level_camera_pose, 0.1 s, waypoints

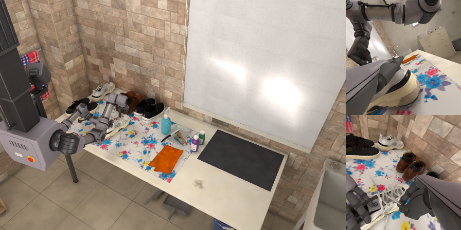R -384 1435 1701, -18 97 -18, 7 20 98, 0, tips 12 42 123, 20 47 125, 5 45 63, -12 43 56, -28 40 51. L -530 1545 1636, 40 86 -31, -83 48 27, 29, tips 55 -104 74, 30 -143 97, 5 -153 102, -20 -145 96, -44 -123 84. Base. Camera 2333, 1 64 77, 100 -2 0
R404859675482597482507520598000t500500500i500500500m500500500r500500500l500500500 L368886659540586469417548527029t500500500i500500500m500500500r500500500l500500500 B500500500

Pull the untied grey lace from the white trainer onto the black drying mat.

R409861672479597489532517593000t505513495i499483492r500500501 L366890658535588469414543526013t492498500i498516513r500501501l500501501
